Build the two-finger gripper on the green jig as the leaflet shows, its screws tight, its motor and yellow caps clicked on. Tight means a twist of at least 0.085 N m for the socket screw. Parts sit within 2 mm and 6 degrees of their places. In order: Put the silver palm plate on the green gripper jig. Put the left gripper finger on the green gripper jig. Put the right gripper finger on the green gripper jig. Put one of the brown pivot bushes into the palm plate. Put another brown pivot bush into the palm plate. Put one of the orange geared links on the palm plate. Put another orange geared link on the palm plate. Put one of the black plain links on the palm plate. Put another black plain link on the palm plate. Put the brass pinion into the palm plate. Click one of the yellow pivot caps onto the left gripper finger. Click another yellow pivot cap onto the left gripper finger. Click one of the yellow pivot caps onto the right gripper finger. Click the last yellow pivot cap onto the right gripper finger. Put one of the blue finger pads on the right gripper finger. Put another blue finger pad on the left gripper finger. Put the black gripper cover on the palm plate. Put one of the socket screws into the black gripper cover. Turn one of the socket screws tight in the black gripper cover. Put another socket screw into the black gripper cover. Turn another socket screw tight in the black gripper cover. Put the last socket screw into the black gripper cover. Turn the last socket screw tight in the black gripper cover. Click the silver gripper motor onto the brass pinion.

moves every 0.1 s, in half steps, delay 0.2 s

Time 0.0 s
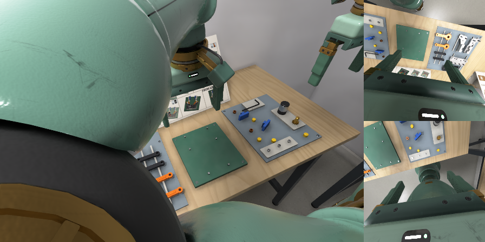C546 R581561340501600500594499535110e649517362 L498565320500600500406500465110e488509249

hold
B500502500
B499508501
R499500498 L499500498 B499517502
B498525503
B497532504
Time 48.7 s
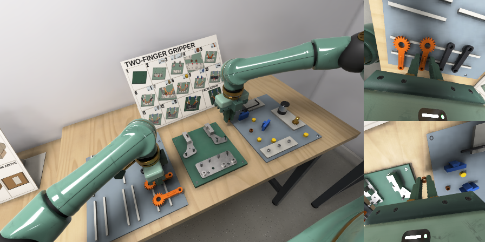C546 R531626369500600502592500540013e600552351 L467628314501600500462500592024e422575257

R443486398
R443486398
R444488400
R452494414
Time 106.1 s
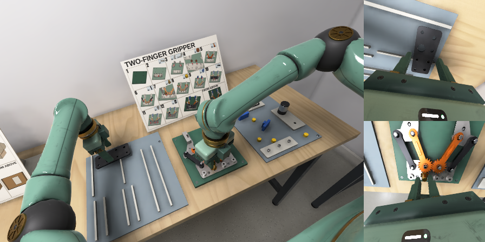C546 R512623322500600500576500565018e577546346 L418628341510599504460500592064e430578269

R562466520500506500507
R588490531500508500500
R606508537500510500500
R613518539499512498500
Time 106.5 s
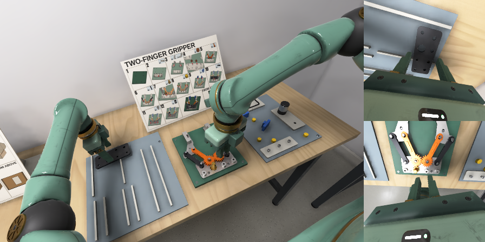C546 R521613326499600500578500562025e586538346 L418628341511599504460500592064e430578269

R615522540499512498500
R613524539499510498500
R615524538501510497500
R615524540501512497500
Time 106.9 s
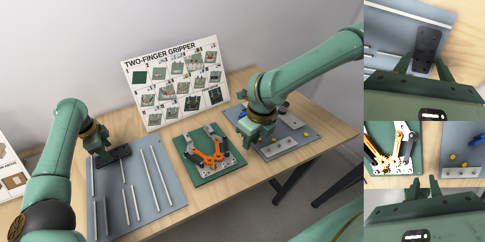C546 R544616334499600500583501556025e610540349 L418628341511599504460500592064e430578269

R613524539499512498500
R613524539499510498500
R615524538501510497500
R615524538501512497500
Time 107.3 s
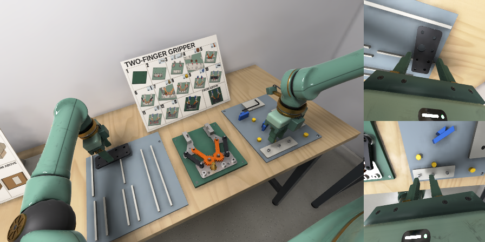C546 R568621342499600500587501549025e636545343 L418628341511599504460500592064e430578269

R610524537499510498500
R597524532499510498500
R580522526501508497500
R550520516
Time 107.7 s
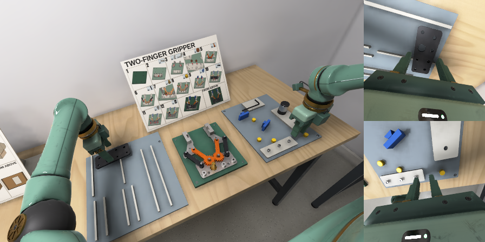C546 R591626351499600500591501542025e657553330 L418628341510599504460500592064e430578269

R525520509502502499500
hold
hold
hold
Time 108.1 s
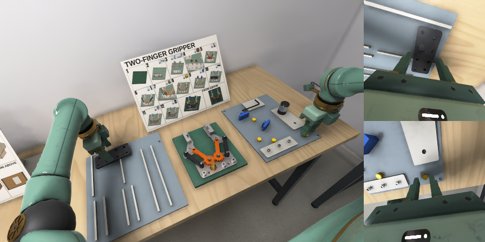C546 R600630354500600500592500540025e664558323 L418628341510599504460500592064e430578269

hold
hold
R502500499
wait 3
R500508500
R502516499499500498500
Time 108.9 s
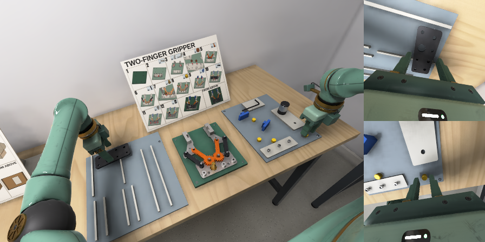C546 R601630354500600501592500540025e665558323 L418628341510599504460500592064e430578269

R501518497
R501516497
hold
hold
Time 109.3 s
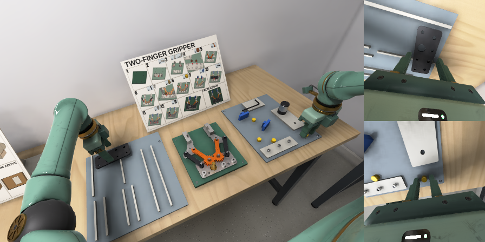C546 R601633354501600500592499540025e664558324 L418628341510599504460500592064e430578269

hold
R500500500500502500475
hold
hold
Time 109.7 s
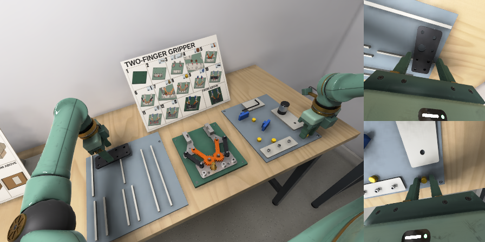C546 R601634354501600500592499540025e664559324 L418628341510599504460500592064e430578269

hold
R499494498
R499486498
R499480498
R502480499
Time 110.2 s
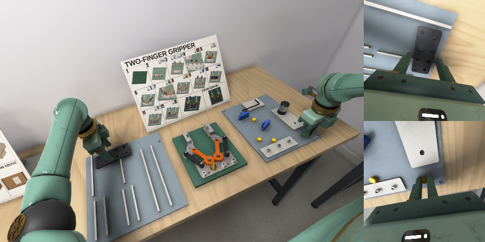C546 R601634354501600500592499539014e664558324 L418628341510599504460500592064e430578269

R500486500
hold
hold
hold
